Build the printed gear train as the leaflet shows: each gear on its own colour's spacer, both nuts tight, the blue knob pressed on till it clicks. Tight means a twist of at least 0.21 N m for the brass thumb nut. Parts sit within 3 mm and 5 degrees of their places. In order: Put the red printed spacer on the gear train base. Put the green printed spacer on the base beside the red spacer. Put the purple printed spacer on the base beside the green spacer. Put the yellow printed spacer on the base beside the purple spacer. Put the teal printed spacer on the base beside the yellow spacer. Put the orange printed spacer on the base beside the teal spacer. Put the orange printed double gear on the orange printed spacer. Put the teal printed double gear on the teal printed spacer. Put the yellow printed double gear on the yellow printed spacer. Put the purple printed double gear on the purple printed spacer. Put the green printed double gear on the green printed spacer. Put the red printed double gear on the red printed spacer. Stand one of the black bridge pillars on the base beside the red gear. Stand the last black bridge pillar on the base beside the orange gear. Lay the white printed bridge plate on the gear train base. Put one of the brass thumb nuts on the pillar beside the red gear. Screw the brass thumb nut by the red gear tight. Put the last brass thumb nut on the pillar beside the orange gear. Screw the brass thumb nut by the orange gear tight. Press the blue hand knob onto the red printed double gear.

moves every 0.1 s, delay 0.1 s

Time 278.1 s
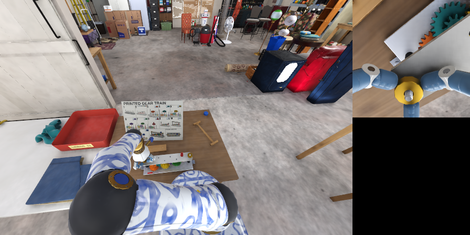C547 R461669322500600499553499415028t500475632i518511632m482511632e479557260

R501499501500445500500t500495500i506503500m494504500e510489513
R500499501500443499500t500497500i507504500m494503500
R500500500501443499500i505503500
R500500501500443500500t500500501
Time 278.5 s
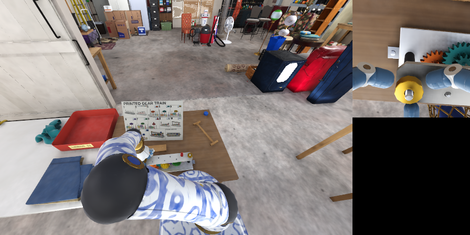C547 R461668322501600500598499480039t500471632i523514632m477514632e483553265

R500499501500443500500
R499499501500443500500
R499500500500443500500
R500500500500442500500
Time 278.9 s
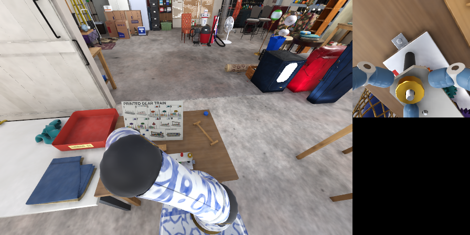C547 R461668323501600501580499560041t500471633i525514632m475514632e489548272

R500499500500443500500
R499499500500443500500
R499499500500442500500e509496512
R500500500500443500500
